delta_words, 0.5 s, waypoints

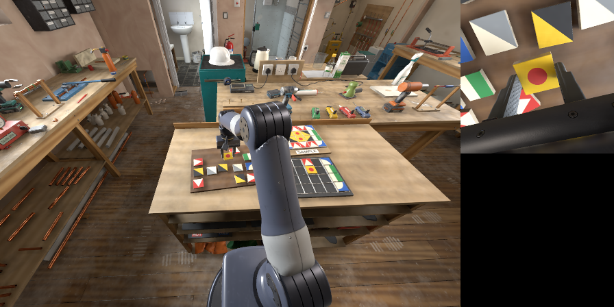R -11 609 570, 0 100 1, -99 0 -17, 47. Base. Camera 674, 0 72 69, 100 0 0

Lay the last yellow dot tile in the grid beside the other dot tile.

R right 184 up 5 near 50 cw 3 close 6 B500500500
